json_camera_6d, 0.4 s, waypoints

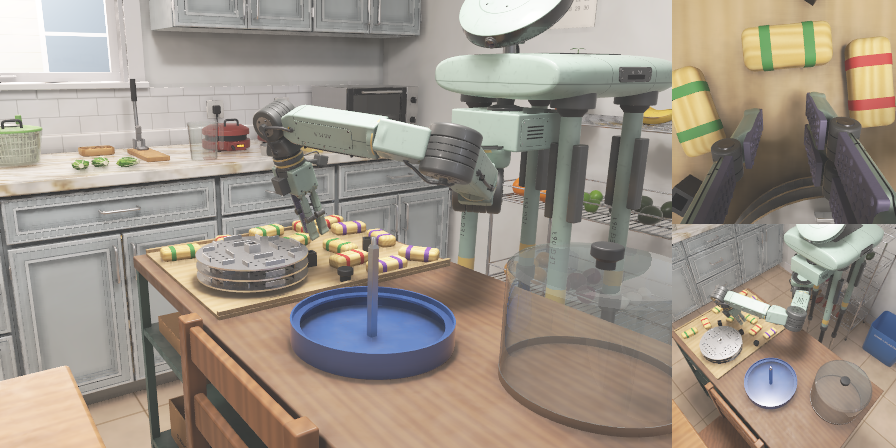R -52 5 1294, 27 86 43, 58 21 -79, 33. Base. Camera 417, 0 -97 -26
{"arm": {"position": [-0.052, 0.005, 1.294], "rotation": [0.770, -0.464, 0.437, 0.575, 0.211, -0.790], "gripper": 0.033}, "base": [0.000, 0.000, 0.000]}

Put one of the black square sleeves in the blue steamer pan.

{"arm": {"position": [0.003, -0.001, 1.319], "rotation": [0.456, -0.538, 0.709, 0.875, 0.124, -0.468], "gripper": 0.033}, "base": [0.000, 0.000, 0.000]}
